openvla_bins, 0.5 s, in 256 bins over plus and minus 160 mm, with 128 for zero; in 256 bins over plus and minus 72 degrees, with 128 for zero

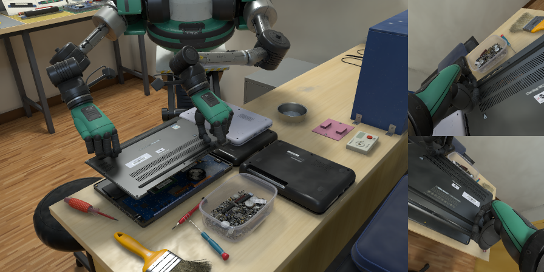R -230 52 884, 4 87 49, 69 33 -64, 0, tips 18 36 107, 20 52 108, 6 46 62, -10 43 56, -22 42 51. L 20 25 920, 4 87 50, -70 -33 63, 0, tips 18 -37 106, 20 -54 108, 6 -45 62, -10 -43 56, -22 -42 51. Base. Camera 584, -2 -86 -51

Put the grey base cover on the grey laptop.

130 145 147 127 129 129 0 128 128 128 128 128 128 128 128 128 128 128 128 128 128 128 135 147 144 127 129 129 1 128 128 128 128 128 128 128 128 128 128 128 128 128 128 128 128 128 128
